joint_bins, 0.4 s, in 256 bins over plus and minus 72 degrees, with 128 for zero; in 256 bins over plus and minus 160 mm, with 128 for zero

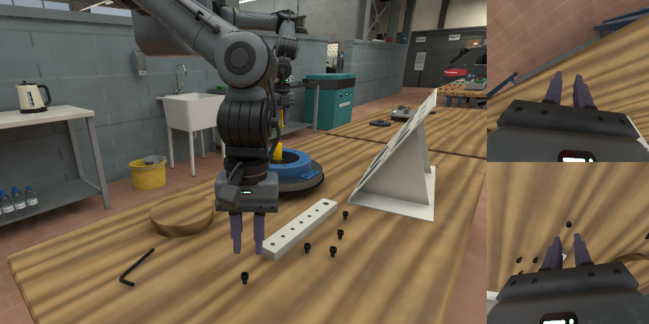R joints 81 72 -119 64 -55 13 -12, 393 -655 930, 0 1 -100, -99 -15 0, 25. L joints 89 28 -116 115 -66 -12 107, 365 122 977, 0 0 -100, 92 38 0, 25. Torso joints 558. Base. Camera 484 -1049 1218, -22 92 -33, 97 23 -2

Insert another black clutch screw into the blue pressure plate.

115 120 129 110 137 138 138 67 128 128 128 128 128 128 128 67 128 128 128 128
